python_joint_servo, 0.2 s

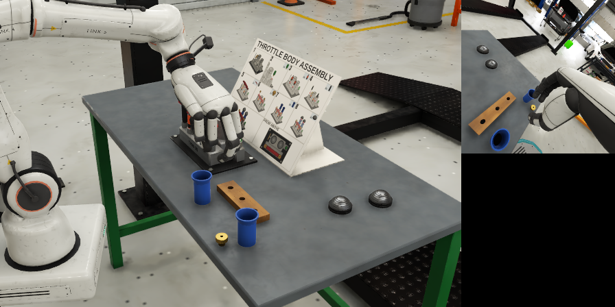R joints -21 -19 120 -63 83 61, 475 27 195, 2 -1 -100, 61 -79 2, 40, tips 21 36 177, 34 97 178, 9 97 178, -14 57 94, -30 55 84. Torso joints 360. Base. Camera 401 -1045 764, 9 87 -48, 99 -10 0
arm.servo_j([-0.374, -0.323, 2.098, -1.100, 1.457, 1.066])
arm.gripper.move(0.040)
arm.move_thumb(0.021, 0.036, 0.177)
arm.move_index(0.034, 0.097, 0.178)
arm.move_middle(0.009, 0.097, 0.178)
arm.move_ring(-0.014, 0.057, 0.094)
arm.move_little(-0.030, 0.055, 0.084)
torso.move(0.360)
base.move(0.000, 0.000, 0.000)

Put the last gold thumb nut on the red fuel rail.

arm.servo_j([-0.314, -0.286, 2.092, -1.137, 1.511, 1.139])
arm.move_ring(-0.014, 0.057, 0.093)
